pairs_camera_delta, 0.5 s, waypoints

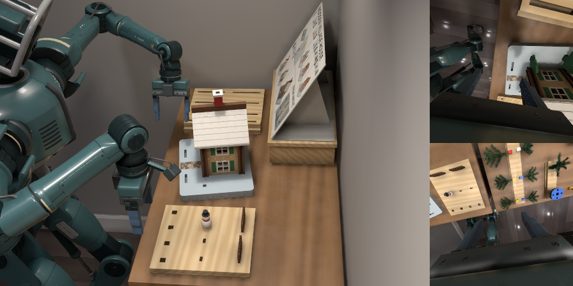R -153 149 1273, 6 80 60, -12 60 -79, 84. L -135 -82 1906, 1 96 30, 98 4 -18, 84. Base. Camera 1202, -6 -80 -60

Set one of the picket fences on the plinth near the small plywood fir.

R: position x=+0 y=+0 z=+0 | L: position x=-88 y=+28 z=-47 rotation rx=+9.8 ry=+16.3 rz=+9.2
